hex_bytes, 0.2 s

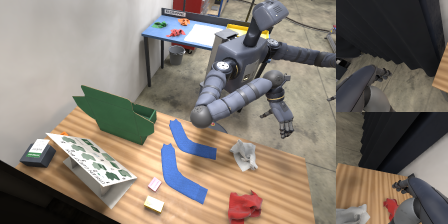R 493 599 441, 0 100 0, 59 0 -81, 96, tips 15 -12 123, 21 106 124, 4 106 125, -13 107 122, -28 104 102. L 905 609 571, 0 100 0, -59 0 81, 96, tips 15 12 123, 21 -106 124, 4 -106 125, -12 -107 122, -28 -104 102. Base. Camera 962, 2 76 65, 100 -2 0

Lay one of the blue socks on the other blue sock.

80080080080080080000080080080080080080080080080080080080080080080080B7FF80580080080000080080080080080080080080080080080080080080080080080066D
